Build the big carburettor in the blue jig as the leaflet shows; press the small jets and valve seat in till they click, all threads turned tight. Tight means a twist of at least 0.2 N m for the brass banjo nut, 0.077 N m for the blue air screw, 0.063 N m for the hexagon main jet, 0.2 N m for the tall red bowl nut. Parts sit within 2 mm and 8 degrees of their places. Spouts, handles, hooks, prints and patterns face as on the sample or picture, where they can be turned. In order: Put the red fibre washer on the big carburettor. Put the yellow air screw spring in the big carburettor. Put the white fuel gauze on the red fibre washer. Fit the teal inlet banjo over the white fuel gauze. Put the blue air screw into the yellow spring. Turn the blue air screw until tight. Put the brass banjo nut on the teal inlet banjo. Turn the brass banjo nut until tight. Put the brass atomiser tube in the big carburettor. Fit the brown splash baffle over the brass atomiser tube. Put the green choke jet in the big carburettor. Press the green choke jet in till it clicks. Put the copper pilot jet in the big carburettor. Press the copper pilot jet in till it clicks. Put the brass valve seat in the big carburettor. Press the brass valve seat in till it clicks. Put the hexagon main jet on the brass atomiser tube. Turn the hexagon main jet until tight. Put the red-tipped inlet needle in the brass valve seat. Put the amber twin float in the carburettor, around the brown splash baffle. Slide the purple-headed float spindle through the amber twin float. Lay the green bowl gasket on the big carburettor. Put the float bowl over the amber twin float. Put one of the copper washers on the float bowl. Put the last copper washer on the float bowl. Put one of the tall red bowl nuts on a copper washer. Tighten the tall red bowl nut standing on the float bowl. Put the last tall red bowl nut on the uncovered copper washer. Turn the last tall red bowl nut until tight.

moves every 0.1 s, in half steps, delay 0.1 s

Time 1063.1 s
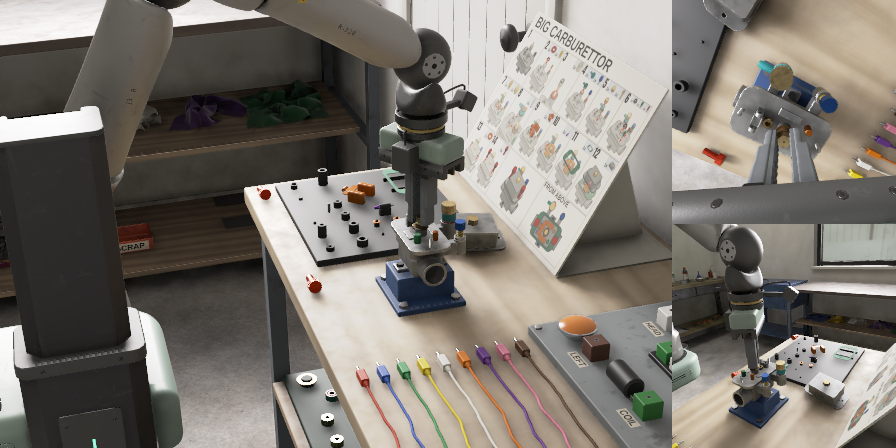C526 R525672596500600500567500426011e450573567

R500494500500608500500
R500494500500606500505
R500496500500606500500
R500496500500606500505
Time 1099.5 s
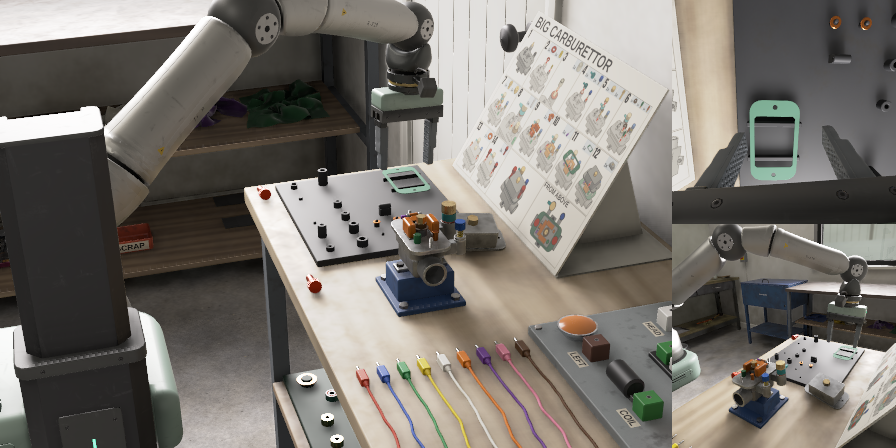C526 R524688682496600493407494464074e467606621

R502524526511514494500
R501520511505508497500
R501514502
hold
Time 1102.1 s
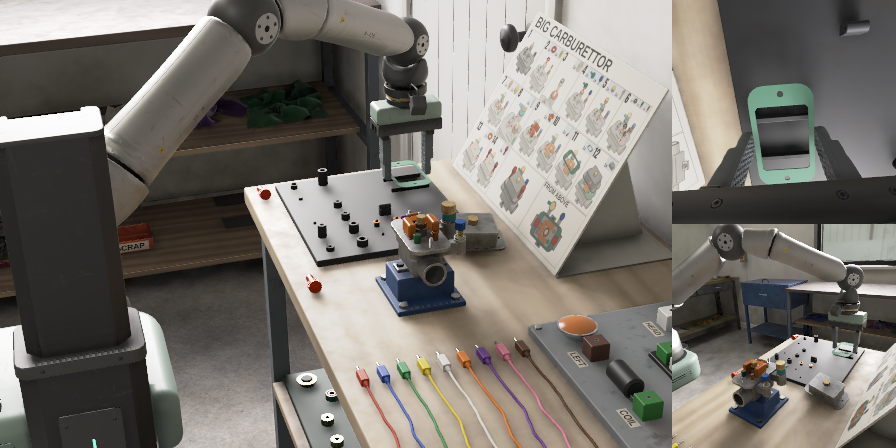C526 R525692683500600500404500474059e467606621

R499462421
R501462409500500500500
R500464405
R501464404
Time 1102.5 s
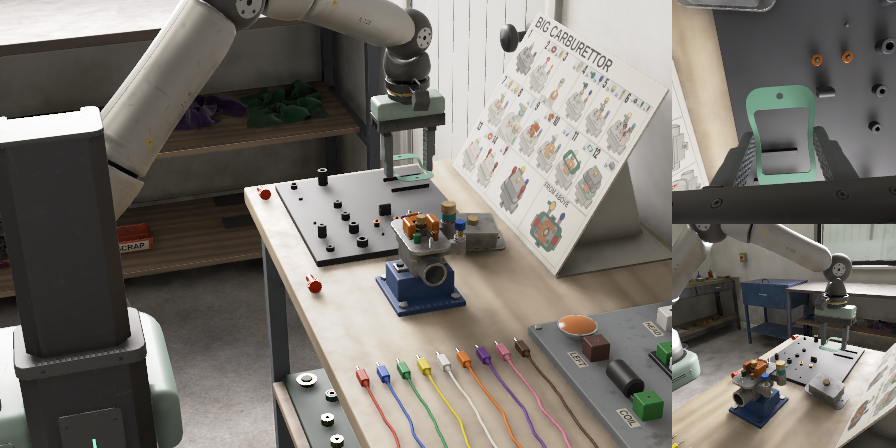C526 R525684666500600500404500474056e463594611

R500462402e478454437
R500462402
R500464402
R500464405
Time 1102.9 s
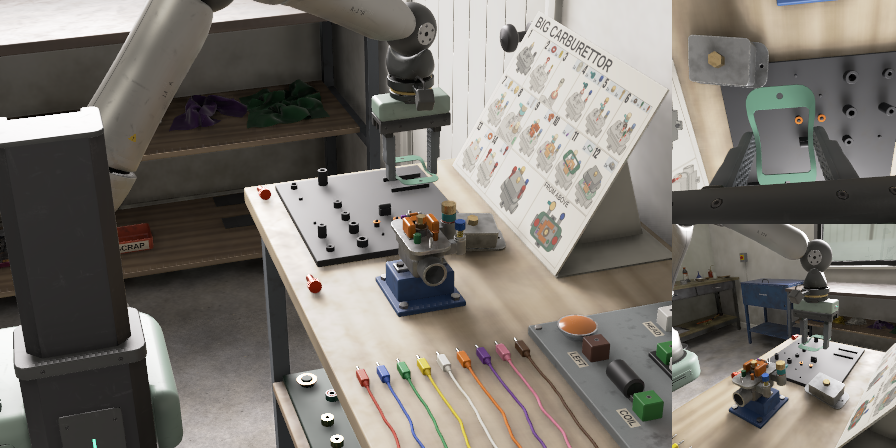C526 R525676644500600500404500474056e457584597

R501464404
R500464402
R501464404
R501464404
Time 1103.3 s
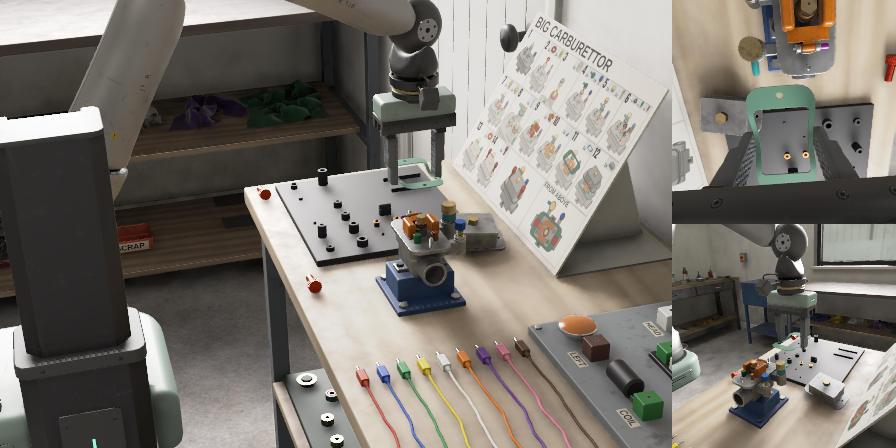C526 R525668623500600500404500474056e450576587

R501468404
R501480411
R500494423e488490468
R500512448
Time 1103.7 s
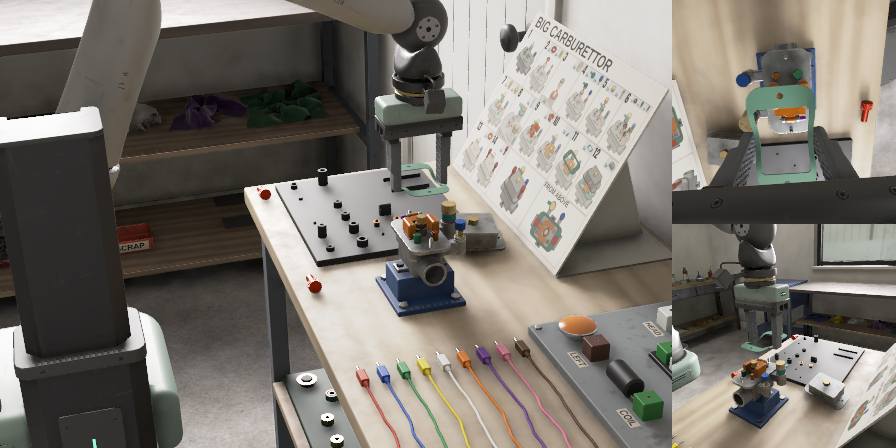C526 R525663603500600500404500474056e444572579

R501524472
R500526491500500500500
R501520497
hold
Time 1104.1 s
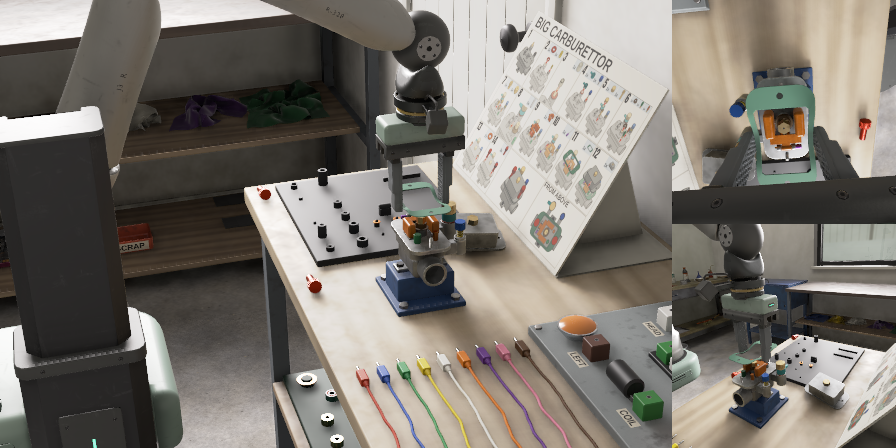C526 R525667597500600500404500474056e445572576

R500504500
R500500500
hold
hold
hold
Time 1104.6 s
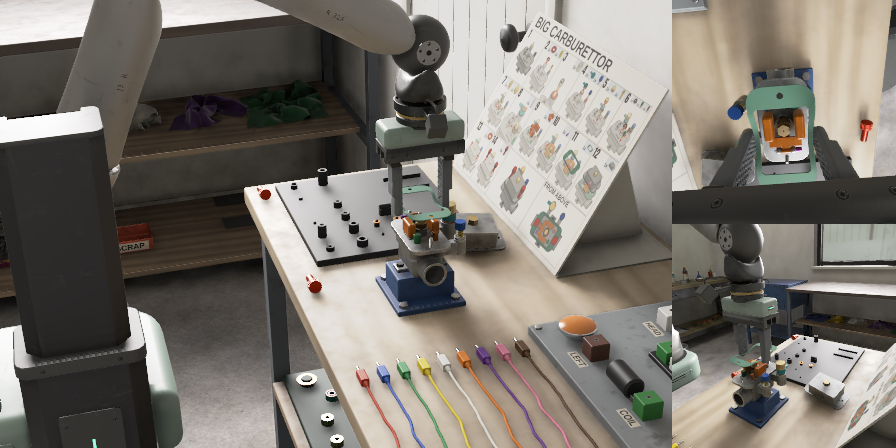C526 R525668597500600500404500474056e445572576

R500504500
R500508500
R500516500
R500520500
R500518500
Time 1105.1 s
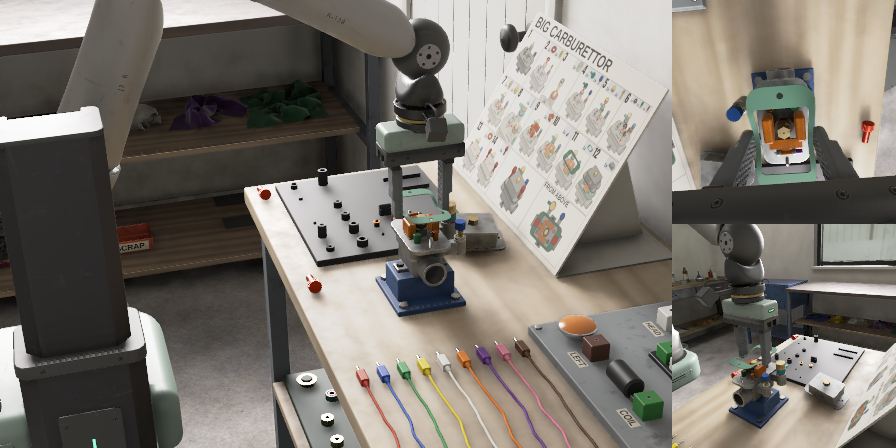C526 R525670597500600500404500474056e446572576

R500514500
R500510500
R500508500
R500506500
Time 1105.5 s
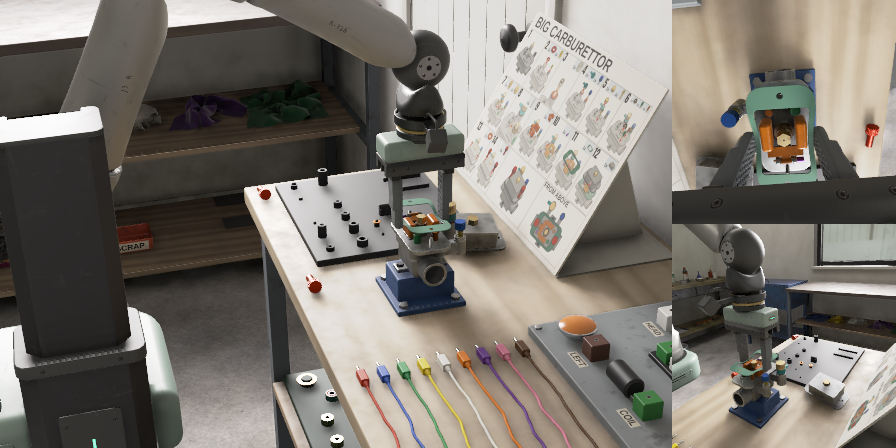C526 R525673597500600500404500474056e447573577

R500506500
R500506500
R500504500
R500502500
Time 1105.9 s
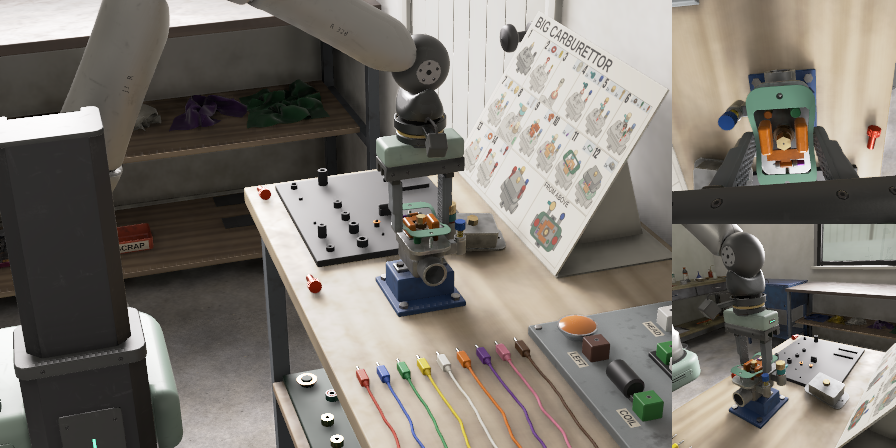C526 R525675597500600500404500474056e448573577

hold
hold
R500504500
R500510500
R500510500
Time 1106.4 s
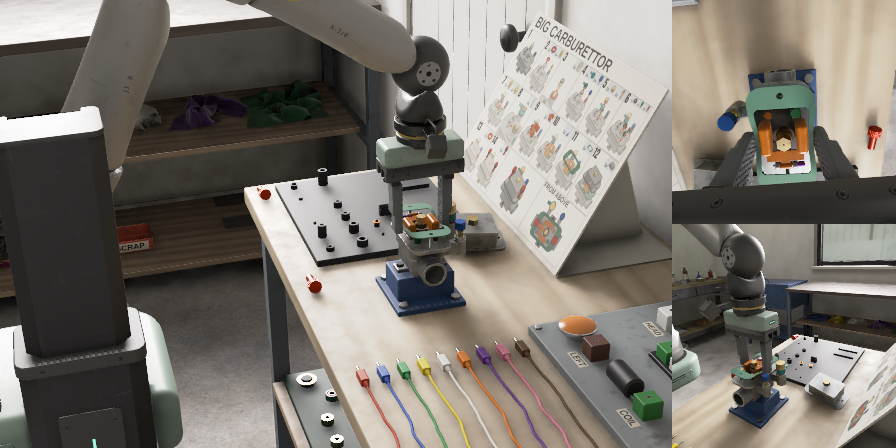C526 R525675597500600500404500474056e448573577

R500506500
hold
R500502500500500500511
R500500500
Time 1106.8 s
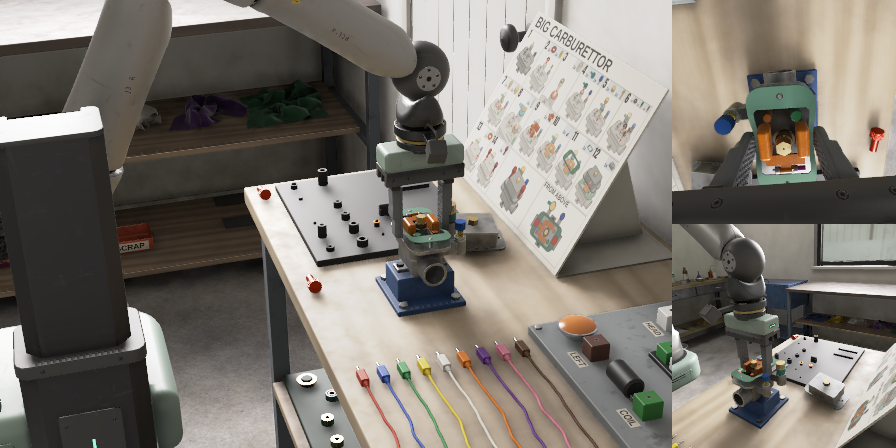C526 R525677597500600500404500474056e449574577

R500498500
hold
hold
hold
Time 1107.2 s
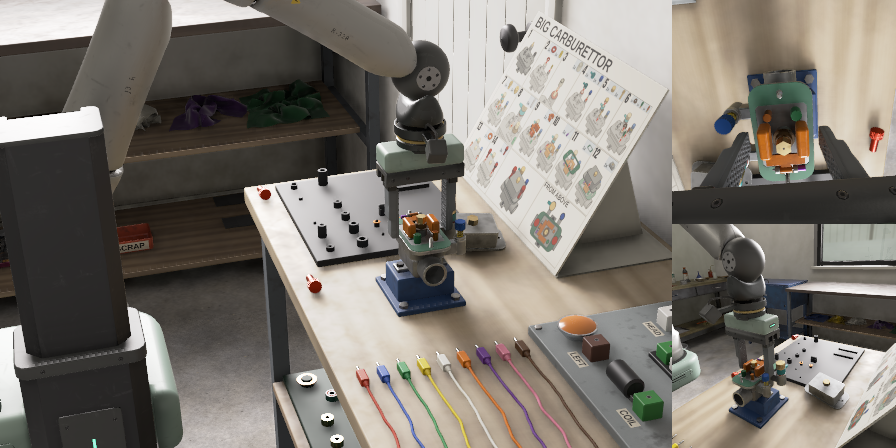C526 R525676597500600500404500474067e448574577

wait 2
R500486500
R500468500
R500448500
R501436502500498500500
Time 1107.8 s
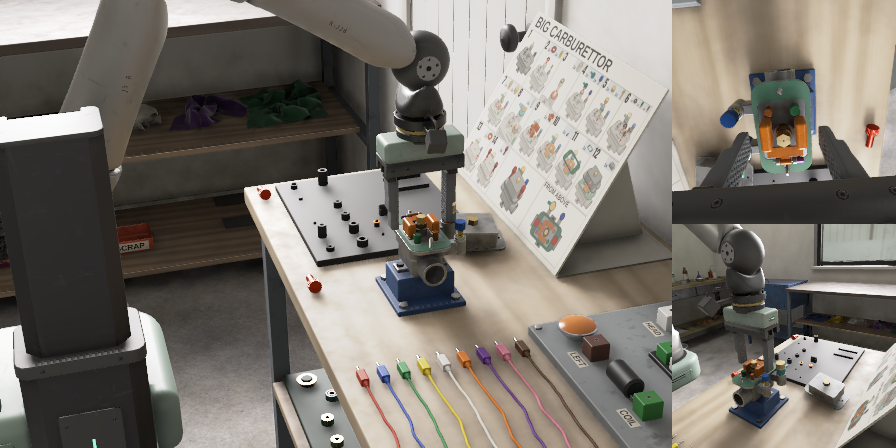C526 R525672597500600500404500474067e447573577

R506440511502486499500
R514454522504474500500
R522472533504468500500
R526488541504464500500
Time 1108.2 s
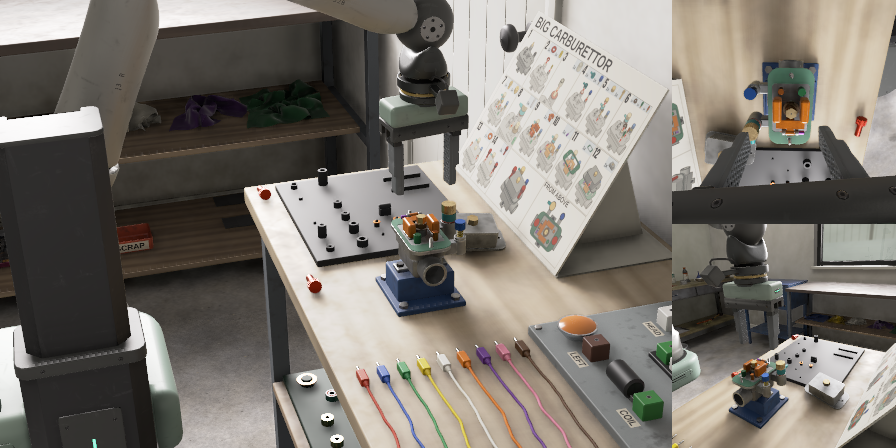C526 R527660601500600502408501461067e444572576

R528498544504462500500
R529504546506464499500
R528506544506464499500
R528504544504464500500e539520504
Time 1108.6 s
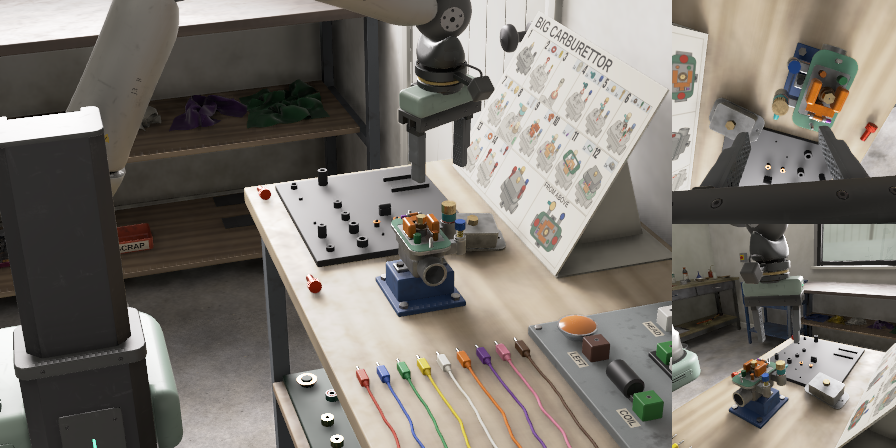C526 R533660610500600506422503437067e450575579

R530506543504464500500
R529510541506464499500
R527514542506464499500
R524518541506464499500
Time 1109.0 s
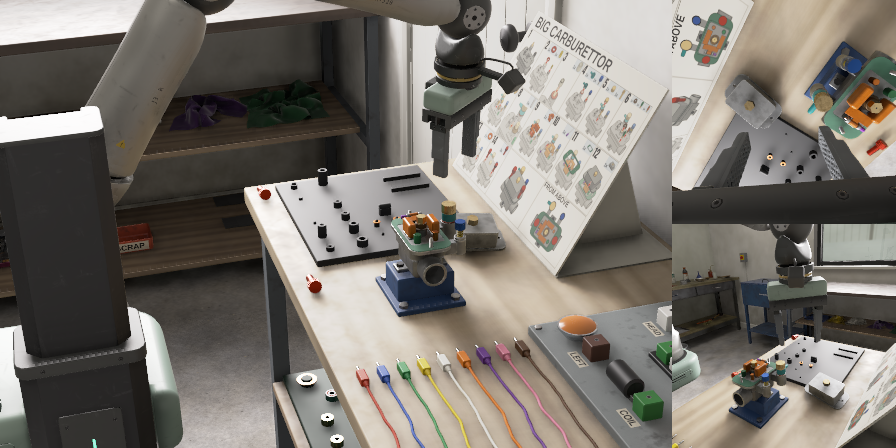C526 R539661620497600509443506418067e459580580

R524526537506464499500
R521532534504464500500
R519540526504464500500
R514544522506464499500
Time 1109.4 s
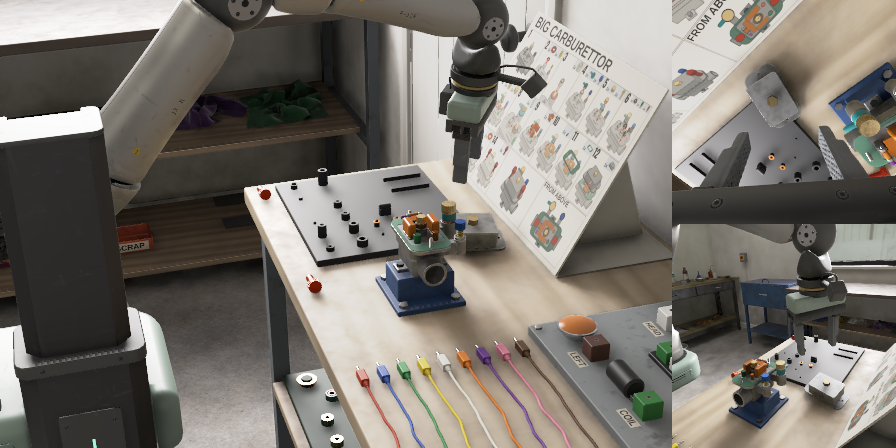C526 R544667628495599512468510406067e467586583

R510546515506464499500
R507550514506464499500
R505550509504466500500
R502546504504468500500
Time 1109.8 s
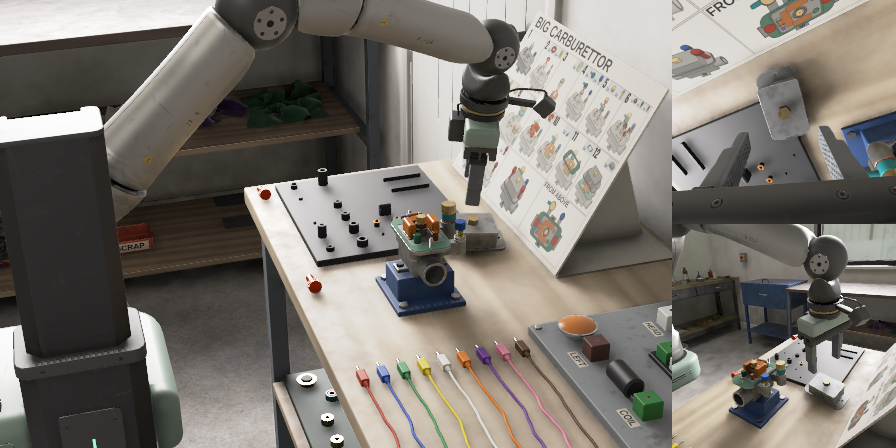C526 R547678631491599514495514401067e474592583

R501538502504478498500e519518490
R501528502502488499500e514512493
R501514502
hold
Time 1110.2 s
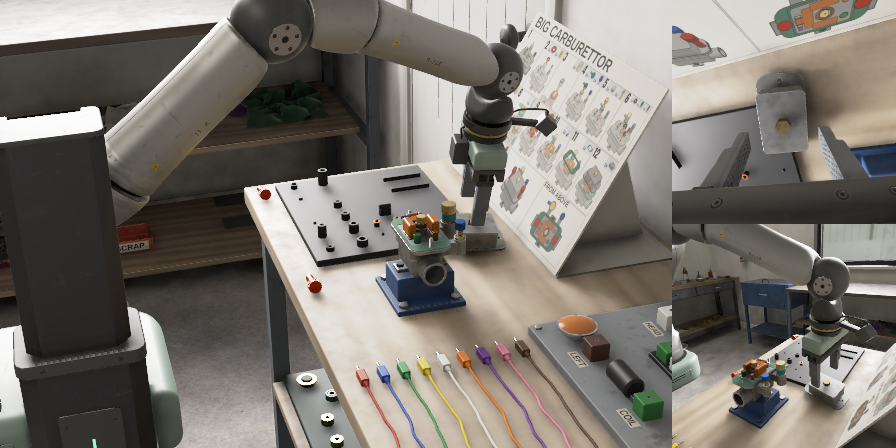C526 R547685632489598515509516402067e479596582

R499500498500500500500
hold
R498504501
R500522504
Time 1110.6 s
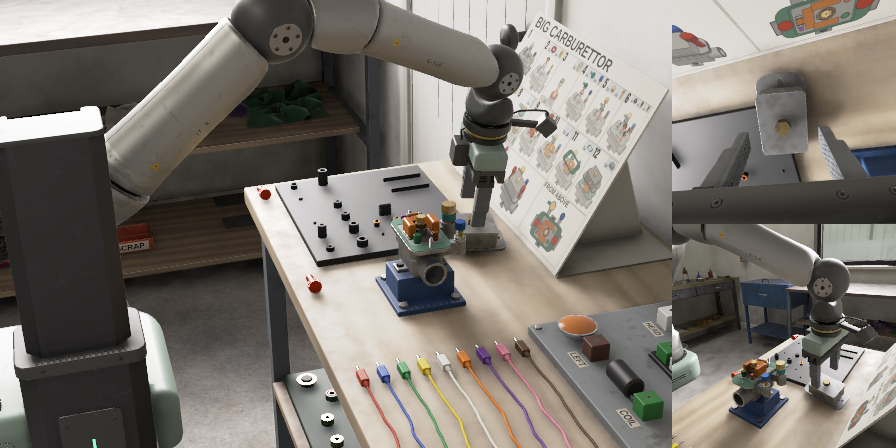C526 R547686632489598515510516402067e479596582

R499540507
R501538506
R500526504502500499500
R499518503
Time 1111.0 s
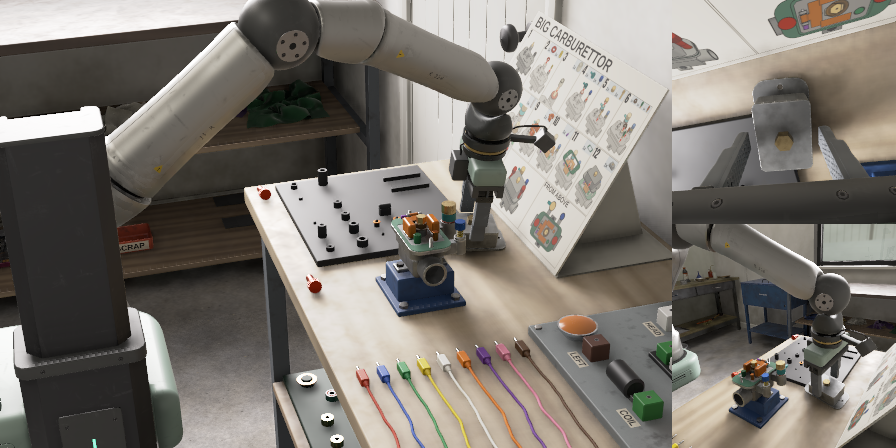C526 R547693633489598515510516402067e481598583

R498514501
hold
hold
R501498502500500500496
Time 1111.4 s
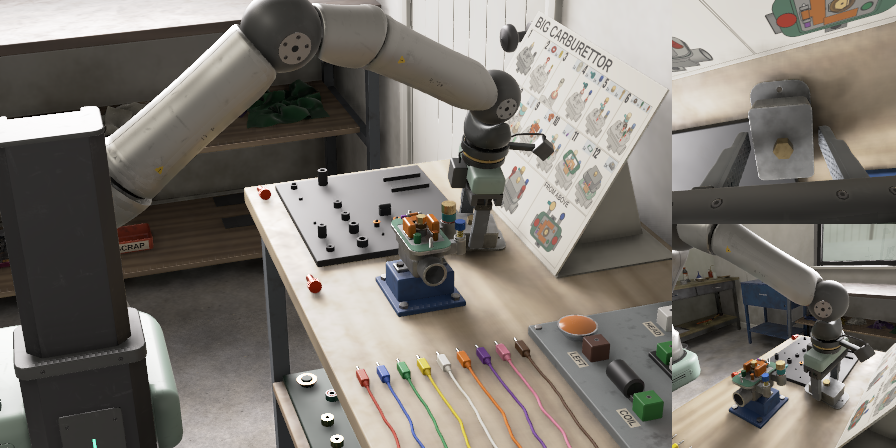C526 R547695633490598516510517402067e481599583

hold
R500500500
R499500498500500500496
hold
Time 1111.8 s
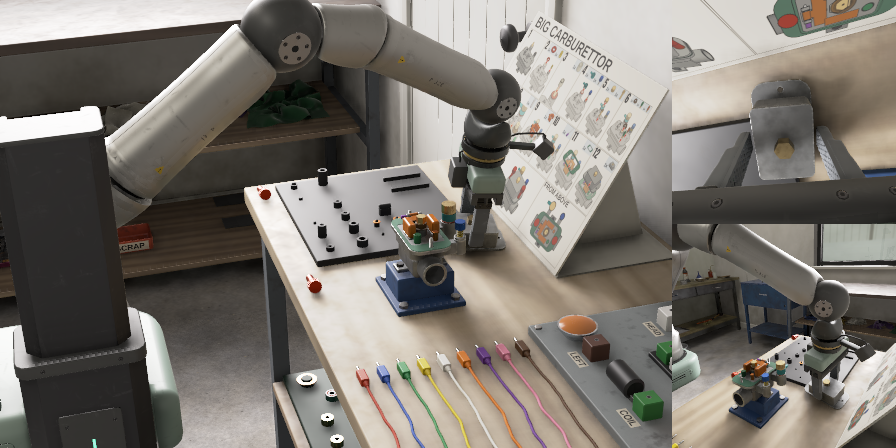C526 R547695633489598516510517402059e481599584

R500500500500500500496
hold
R500500500500500500496
hold
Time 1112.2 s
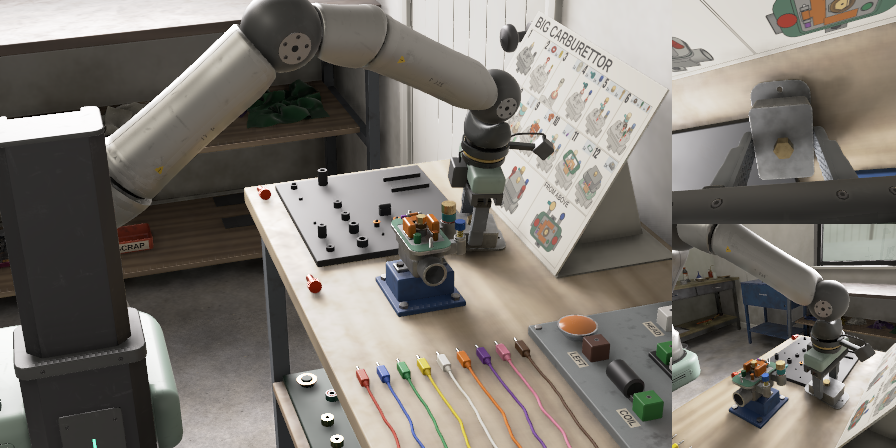C526 R547695633490598516510517402053e481599584

R500500500500500500496
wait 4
R502490499500502500500
R501476497500504500500
R501460497498516501500
R498450496496528500500
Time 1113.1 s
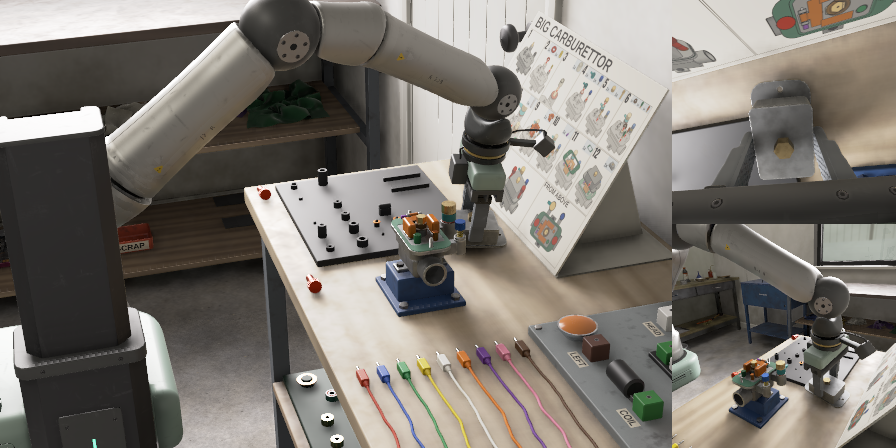C526 R547693633490598516508517402053e480598583

R496442497494534501500
R494440494494536501500
R495442491496538500500
R493442488496538500500
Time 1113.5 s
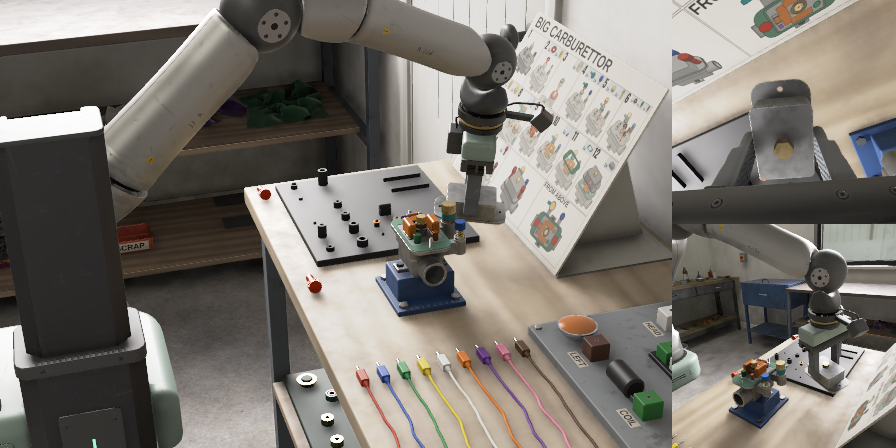C526 R546681632493599514484513402053e475592585

R491444482494536501500
R486446478494536501500e468474492
R480452470494538501500
R478458462496538500500
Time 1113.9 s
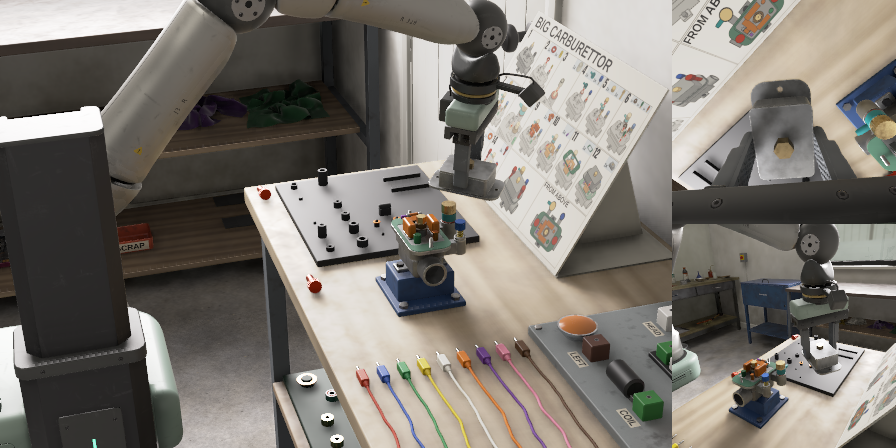C526 R544668628496599511457509410053e467586584

R474470459496536500500
R471478454494536501500
R469488451495538503500
R470492448495538503500
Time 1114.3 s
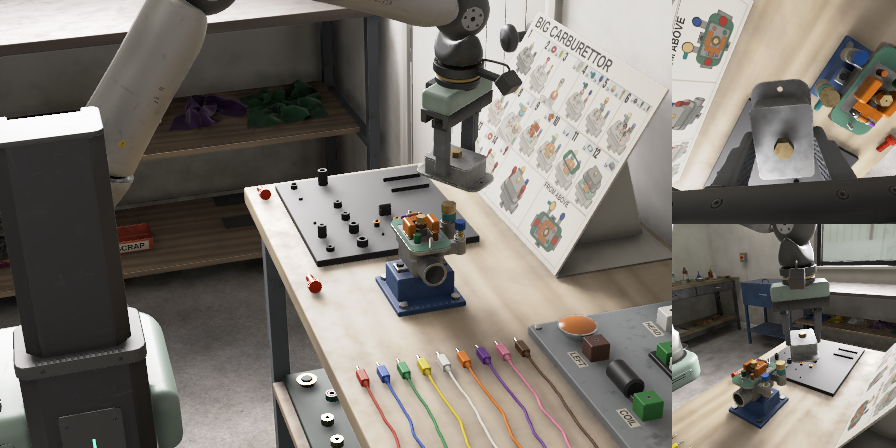C526 R538661619499600508433506426053e458579582

R470496448494536501500
R468496449494536501500
R468498449494538501500
R469500451494536501500
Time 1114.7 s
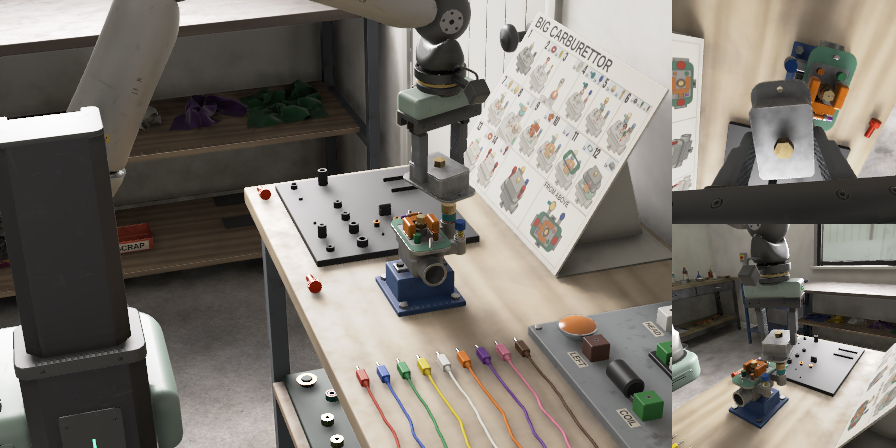C526 R531660608500600505415502448053e449574579

R473506458496532500500
R479510464496526500500
R488514477496516502500
R496514493498508501500
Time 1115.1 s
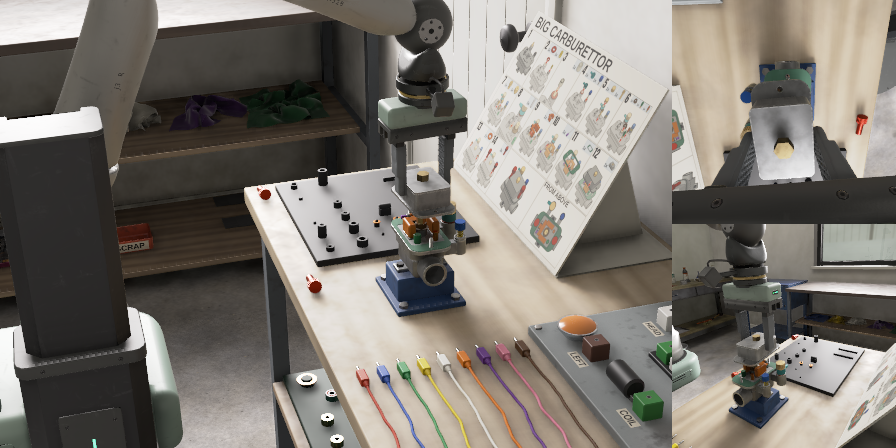C526 R525662598500600501405500470053e443572577

R500512500
hold
hold
R500498500
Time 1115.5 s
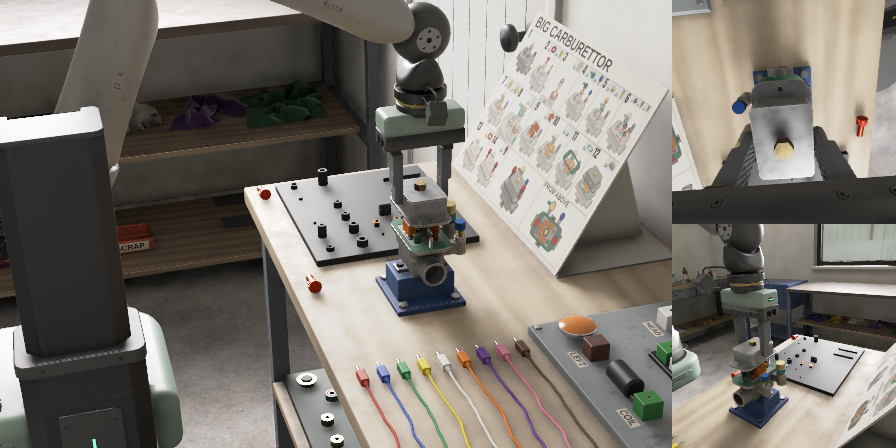C526 R525664597500600500404500474053e444572577

hold
R500502500
R500508500501500497500
R500514500
R500516500
R500518500
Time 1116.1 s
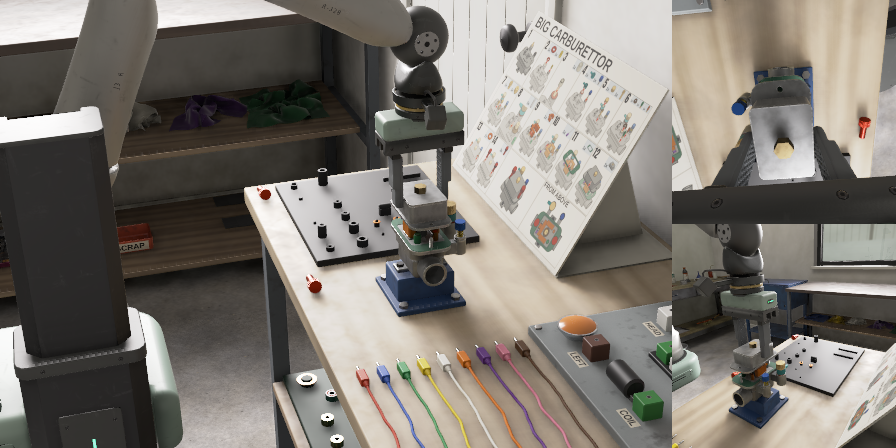C526 R525665597501600500404501474053e443572577

R500514500
R500508500
R500506500
R500504500
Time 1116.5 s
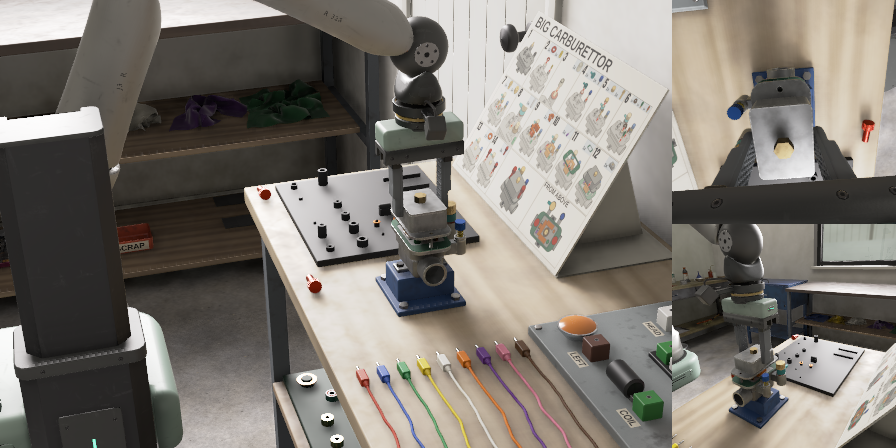C526 R525669597501600500404501474053e445572577

R500504500
R500506500
R500506500
hold
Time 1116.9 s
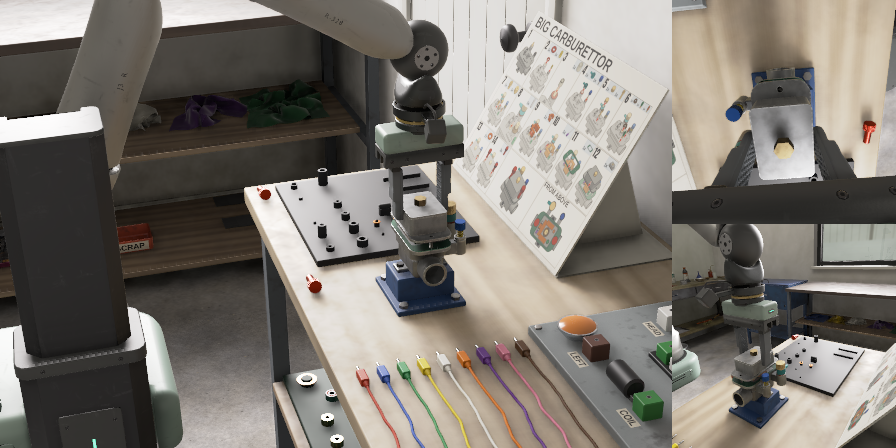C526 R525670597501600500404501474053e445572578

hold
hold
R500504500
R500506500
R500508500
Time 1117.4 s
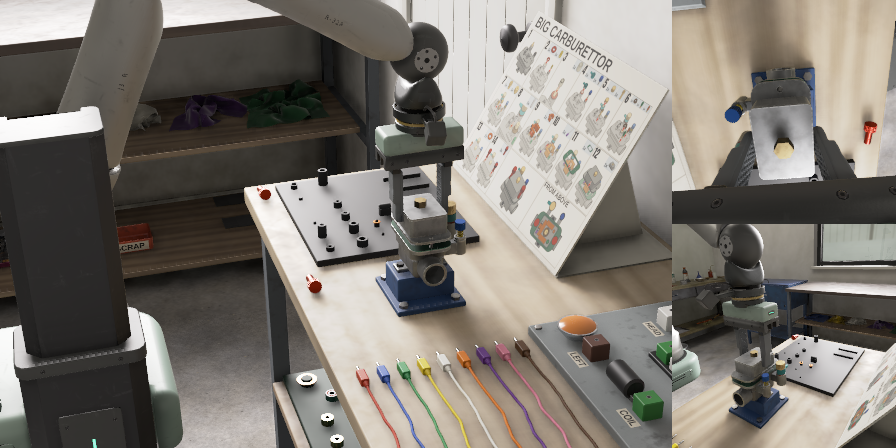C526 R525671597501600500404501474053e445573578

R498508501
R500506500
R500504500
hold
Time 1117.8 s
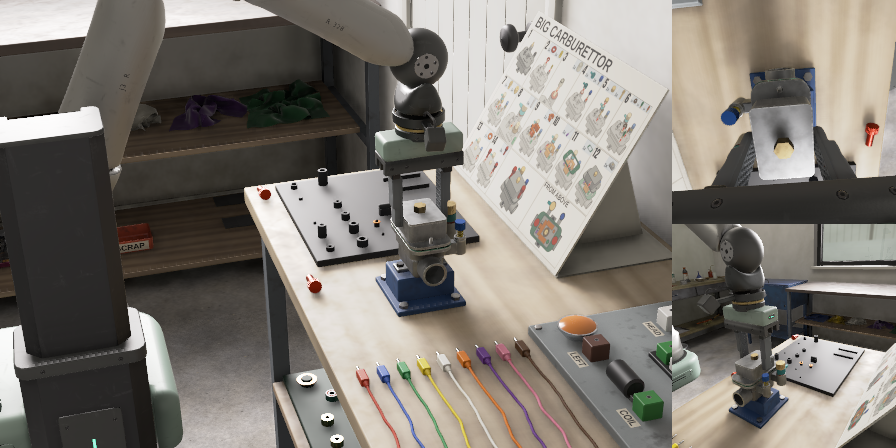C526 R525672598501600500404501474053e446573578

R500500500500500500510
R500498500500500500506
hold
hold
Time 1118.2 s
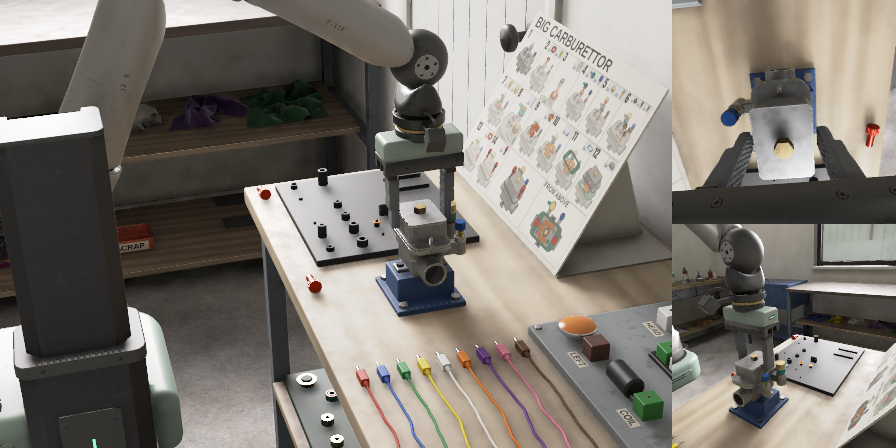C526 R525673597501600500404501474059e446573578

hold
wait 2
R500490500
R500480500
R500470500
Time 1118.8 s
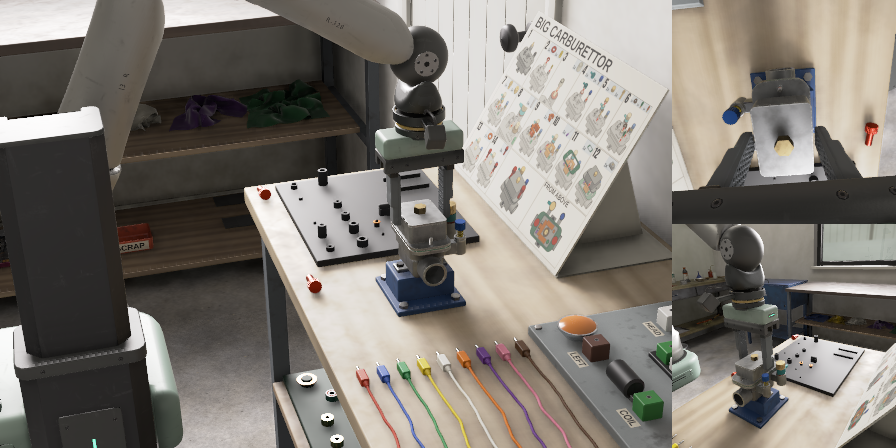C526 R525671597501600500404501474059e446573578

R498468505e491494491
R490478537
R480496569
R474514591
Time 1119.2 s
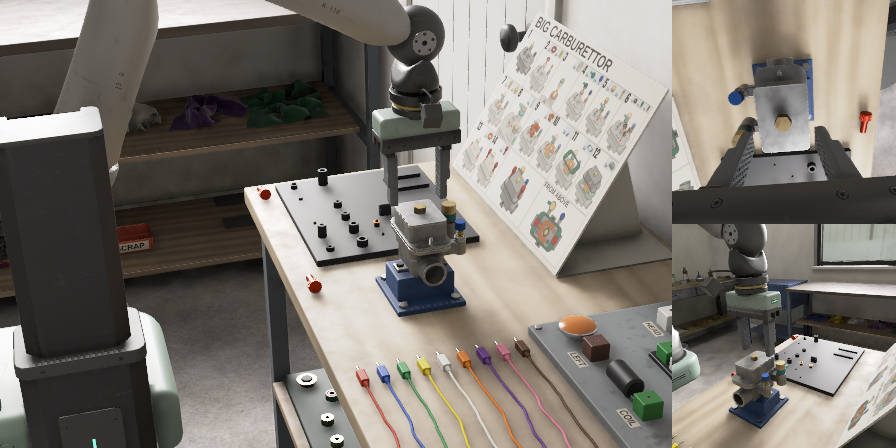C526 R524666603501600500403501474059e444572577

R472524596501500502467
R473530598
R473532598500500500500
R472534596e517516536
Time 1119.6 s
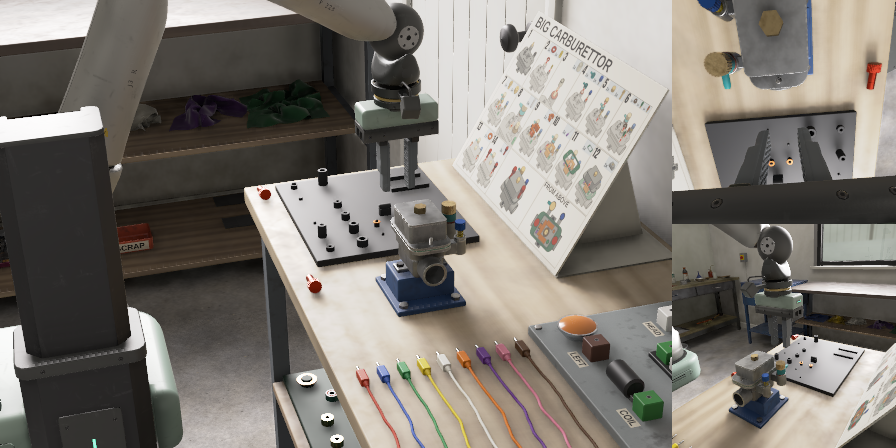C526 R518671624500600500404500474026e445573584

R475538593e521520536
R478550582
R481562567
R487562543
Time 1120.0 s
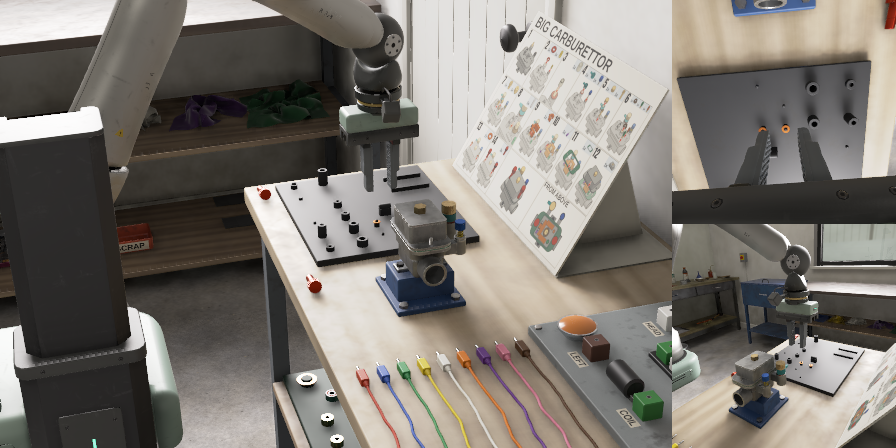C526 R512681643500600500404500474026e449578593

R495552521500500500500
R499538507
R499528503
R500514500
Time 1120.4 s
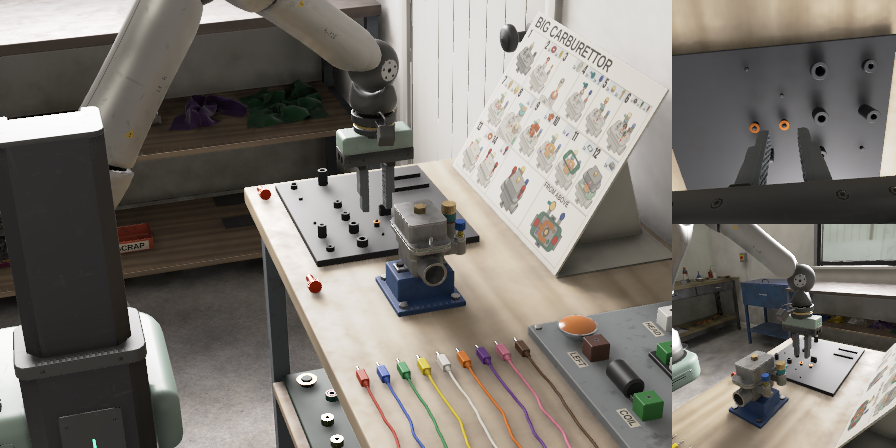C526 R511692648500600500403500474026e453582599

hold
hold
hold
R499510498
R499520498
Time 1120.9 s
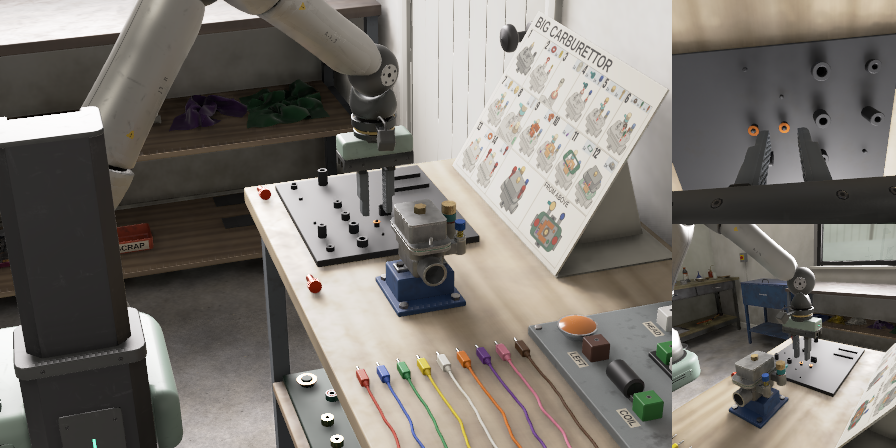C526 R511693648500600500404500474026e454582600

R500520500
R500514500
hold
hold
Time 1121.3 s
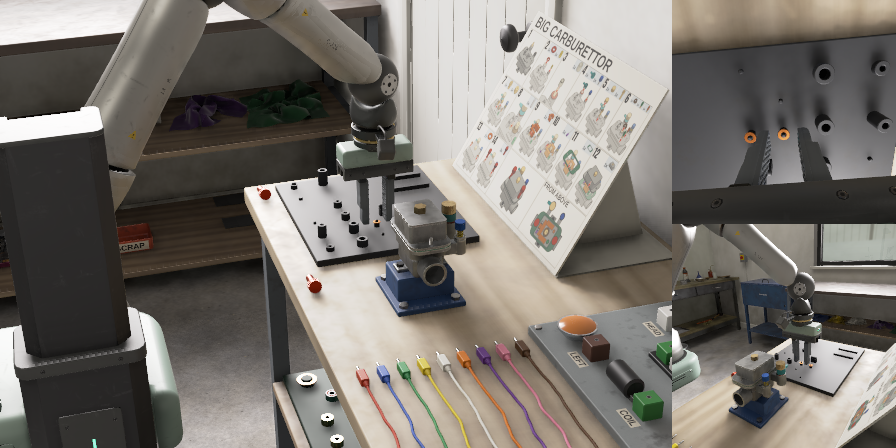C526 R511696647500600500404500474026e455584601

R500500500500500500497
R500500500500500500496
hold
R500500500500500500497
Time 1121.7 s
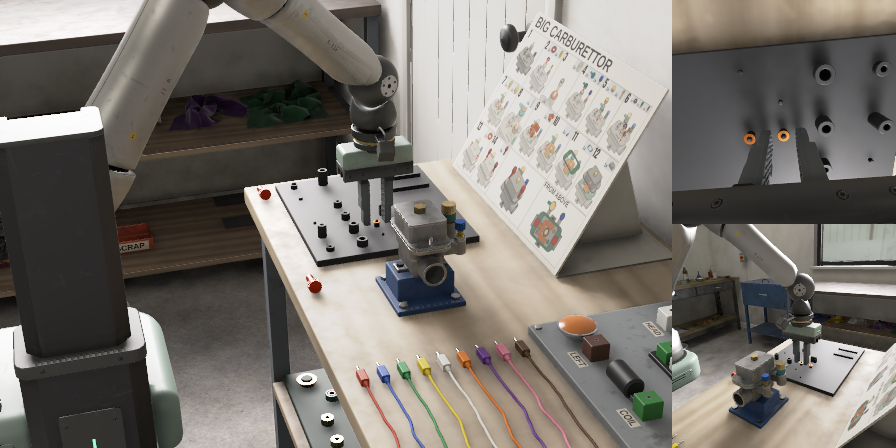C526 R511697647500600500404500474022e455584601

hold
R501500502500500500497
hold
R500500500500500500497
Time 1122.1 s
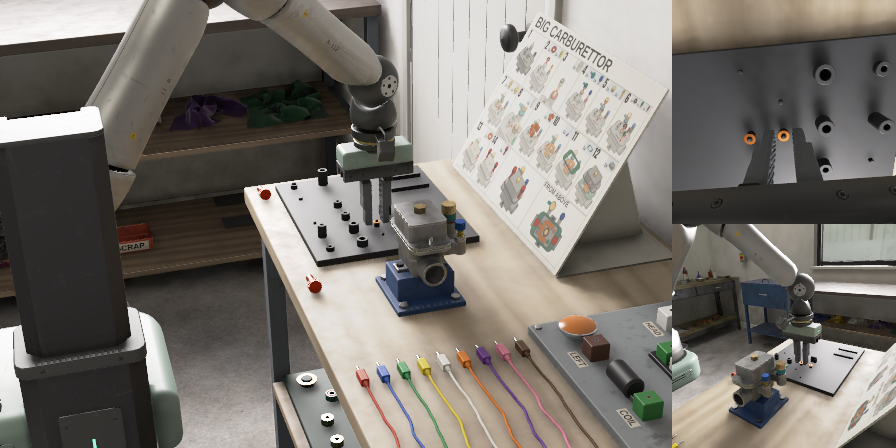C526 R511697647500600500404500474016e455584601

hold
R500500500500500500497
hold
R500500500500500500497
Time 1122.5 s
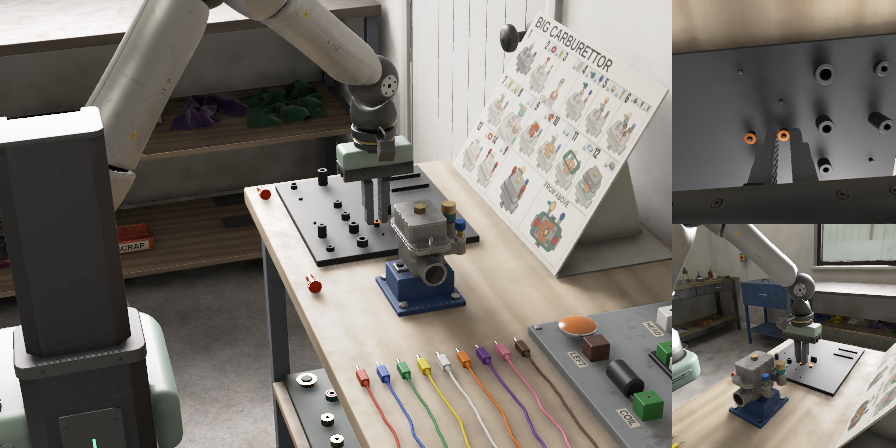C526 R511697647500600500404500474011e455584601

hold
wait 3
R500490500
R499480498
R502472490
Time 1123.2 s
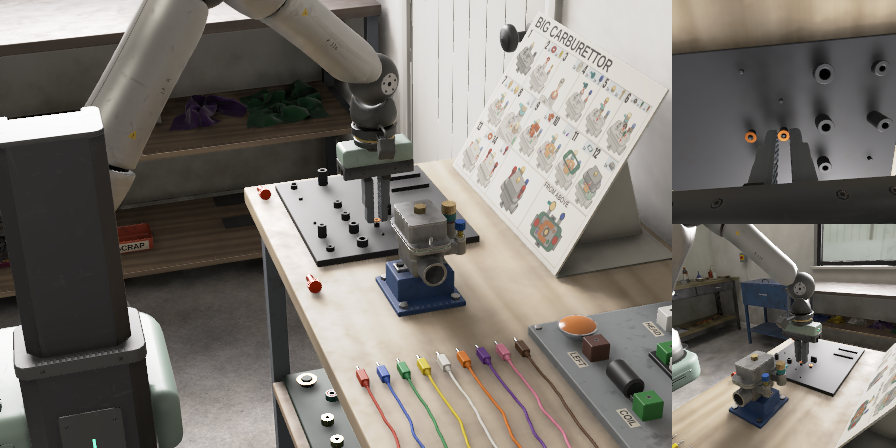C526 R511695647500600500404500474011e455583601

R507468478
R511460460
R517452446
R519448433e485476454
